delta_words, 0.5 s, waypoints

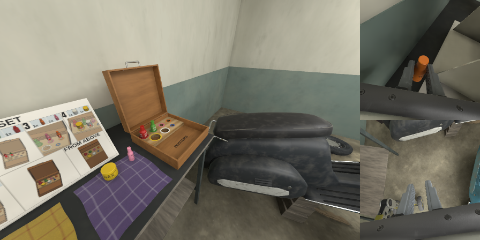R 404 185 113, 8 94 34, 97 1 -25, 22. L -697 377 259, 23 56 80, 96 0 -27, 22. Base. Head 15 30. Camera 453, 0 50 86, 100 0 0

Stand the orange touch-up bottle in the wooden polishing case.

R right 0 L left 26 up 27 near 131 cw 2 close 22 B500500500
